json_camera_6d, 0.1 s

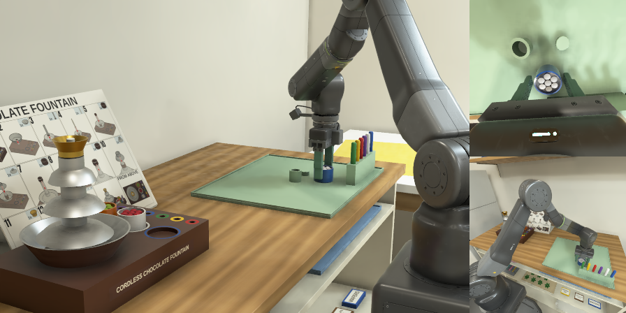R 234 39 1641, 0 97 23, 47 -21 86, 64. Base. Camera 1296, 0 -97 -23
{"arm": {"position": [0.234, 0.039, 1.641], "rotation": [-0.884, -0.110, 0.454, 0.467, -0.205, 0.860], "gripper": 0.064}, "base": [0.000, 0.000, 0.000]}

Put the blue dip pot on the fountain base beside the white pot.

{"arm": {"position": [0.234, 0.038, 1.641], "rotation": [-0.884, -0.110, 0.454, 0.467, -0.205, 0.860], "gripper": 0.047}, "base": [0.000, 0.000, 0.000]}
